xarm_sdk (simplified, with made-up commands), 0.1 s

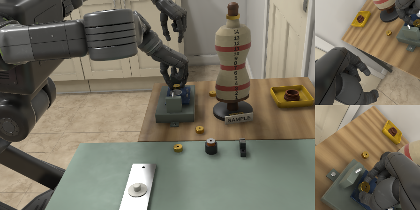R 465 36 58, -1 0 -100, 99 12 -1, 7, tips 13 31 124, 15 64 125, 7 44 63, -10 41 57, -21 41 52. L 450 246 138, 0 0 -100, -86 51 0, 18, tips 15 -24 125, 16 -70 126, 6 -44 74, -10 -41 66, -22 -39 60. Base. Camera 559 -920 518, -15 86 -48, 99 11 -10
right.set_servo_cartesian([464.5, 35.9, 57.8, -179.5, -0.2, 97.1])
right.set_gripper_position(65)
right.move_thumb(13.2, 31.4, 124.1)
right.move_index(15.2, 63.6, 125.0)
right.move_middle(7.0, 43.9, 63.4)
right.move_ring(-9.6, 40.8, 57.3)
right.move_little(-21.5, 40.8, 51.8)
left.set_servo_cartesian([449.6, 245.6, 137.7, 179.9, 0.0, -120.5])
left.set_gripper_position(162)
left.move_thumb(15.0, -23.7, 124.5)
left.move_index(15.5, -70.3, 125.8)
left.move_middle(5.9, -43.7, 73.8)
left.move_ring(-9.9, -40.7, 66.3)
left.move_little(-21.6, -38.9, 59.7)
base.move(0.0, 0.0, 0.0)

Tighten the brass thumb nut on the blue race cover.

right.set_servo_cartesian([465.3, 35.6, 58.7, -179.8, 0.2, 64.1])
right.set_gripper_position(0)
right.move_thumb(16.2, 45.4, 120.1)
right.move_index(16.8, 50.7, 120.9)
right.move_middle(6.9, 44.7, 63.1)
right.move_ring(-10.4, 41.5, 56.9)
right.move_little(-21.2, 40.9, 51.4)
left.set_servo_cartesian([449.7, 245.8, 137.8, 179.9, -0.1, -120.5])
left.set_gripper_position(159)
left.move_thumb(15.2, -23.9, 124.5)
left.move_index(15.4, -69.8, 125.8)
left.move_middle(5.8, -43.8, 74.1)
left.move_ring(-10.0, -40.8, 66.3)
left.move_little(-21.3, -38.9, 59.7)
base.move(0.0, -0.1, 0.0)
